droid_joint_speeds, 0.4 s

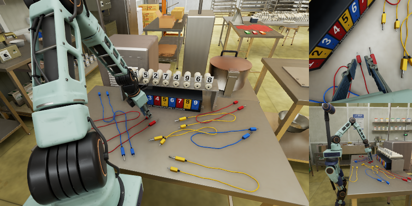R joints -26 42 -25 116 5 12 46, 531 -30 894, 26 -23 -94, -67 -74 0, 32. Torso joints 424. Base. Camera -110 -181 1465, 79 13 -60, 14 -99 -3

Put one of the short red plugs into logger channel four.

[0.02, 0.05, 0.03, -0.01, 0.01, -0.05, 0.00, 0.77, 0.000, 0.000, 0.000, 0.000]
